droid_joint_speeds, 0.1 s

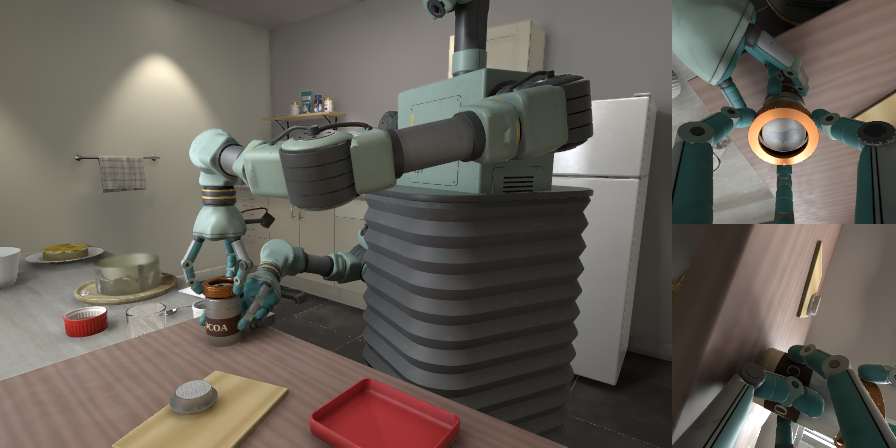R joints 2 16 -9 108 -129 66 128, 473 -74 25, 50 79 -34, 45 9 89, 57, tips 0 27 102, 9 8 148, -61 35 147. L joints 77 -2 -81 75 -145 117 160, 502 -85 112, 1 0 -100, -57 82 -1, 64, tips 0 39 146, 35 -20 146, -36 -20 146. Torso joints 404. Base. Camera 578 672 341, -37 -92 -16, -93 37 0

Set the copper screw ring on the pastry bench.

[0.00, 0.00, 0.00, 0.00, -0.01, 0.00, 0.00, 0.70, 0.000, 0.000, 0.000, 0.000, 0.000, 0.000, 0.000, 0.000, 0.000, 0.22, 0.32, 0.03, 0.71, 0.08, 0.00, -0.26, 0.65, 0.000, 0.000, 0.000, 0.000, 0.000, 0.000, 0.000, 0.000, 0.000, 0.000, 0.000, 0.000, 0.00]
